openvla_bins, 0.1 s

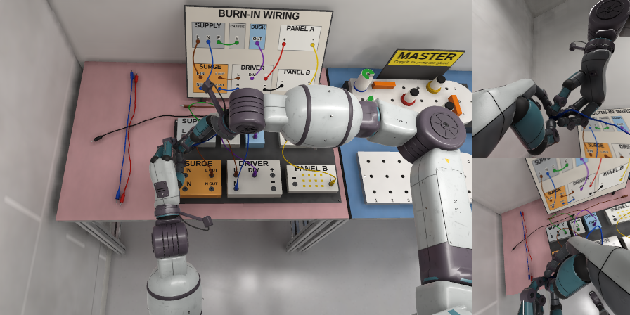R -140 -32 974, -78 55 32, 18 -29 94, 2, tips 21 45 153, 33 67 154, 9 69 154. L -167 -27 986, 8 -65 76, 35 73 59, 0, tips 26 -43 134, 31 -70 136, 9 -56 78. Base. Camera 1201, 7 -41 -91

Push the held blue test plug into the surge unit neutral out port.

128 128 128 128 128 128 0 128 128 128 128 128 128 128 128 128 128 128 128 128 128 128 1 128 129 128 128 127 128 128 128 128 128 128 128
